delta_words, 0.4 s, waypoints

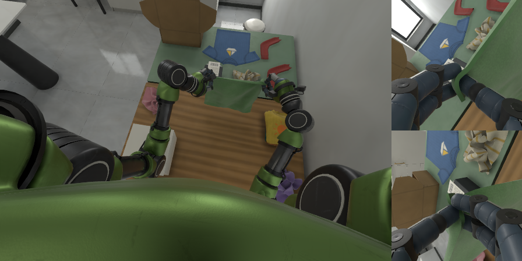R 304 542 424, -11 61 79, 19 79 -58, 0, tips 0 -5 144, 12 3 146, -12 5 147. L 64 541 458, 50 47 73, 40 62 -68, 0, tips 0 7 145, 12 -4 147, -12 -4 147. Base. Camera 871, 0 93 36, 100 0 0

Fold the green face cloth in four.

R right 5 up 2 near 1 cw 1t500529481i500476486m500474484 L left 6 up 1 away 1 tipaway 0 open 1t500468479i500525485m500526485 B500500500
